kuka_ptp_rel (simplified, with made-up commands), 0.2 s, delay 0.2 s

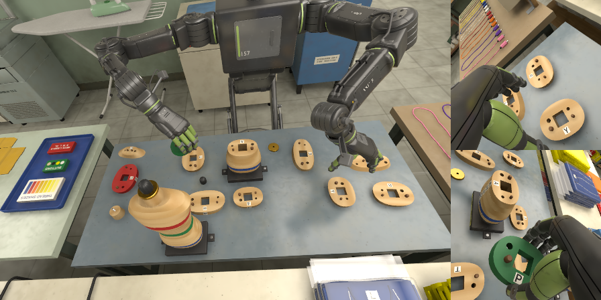R joints 91 73 -85 108 109 -64 -29, 441 -275 199, -1 -2 -100, 49 87 -2, 65, tips 15 7 124, 21 87 125, 4 87 125, -12 84 122, -28 83 110. L joints 104 21 -116 75 83 -101 134, 562 221 155, -2 0 -100, -8 -100 0, 93, tips 15 7 124, 21 -101 126, 4 -101 125, -13 -101 122, -28 -101 104. Torso joints 365. Base. Camera 917 -83 738, -62 -8 -78, 1 99 -11

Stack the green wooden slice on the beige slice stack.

R: PTP_REL {A1 3.41, A2 -4.13, A3 -3.28, A4 5.81, A5 -13.74, A6 -1.30, A7 26.16}
R: GRIP(49.8)
L: PTP_REL {A1 -0.16, A2 -0.04, A3 -0.05, A4 -0.18, A5 -0.07, A6 0.13, A7 -0.07}
L: GRIP(93.3)
